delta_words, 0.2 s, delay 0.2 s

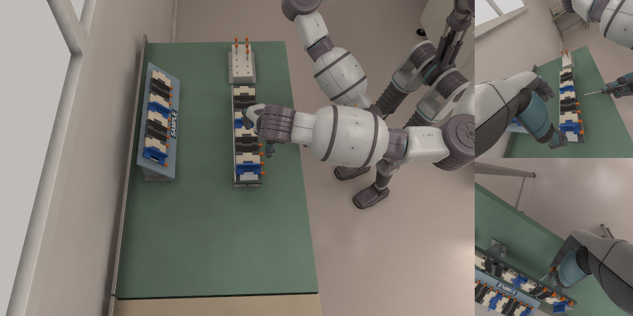R 227 1206 843, -100 4 -3, 4 100 0, 0, tips 21 46 153, 24 72 155, 9 55 80. L 80 1013 699, 0 100 0, 39 0 -92, 94, tips 21 0 153, 30 -115 155, 6 -115 155. Base. Camera 1282, 1 85 53, 100 -1 0

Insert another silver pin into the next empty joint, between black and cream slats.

R left 12 up 1 near 1 open 1t502513496i502487496m500500500 L right 0 tipaway 0 open 1t500500500m500499500 B500500500
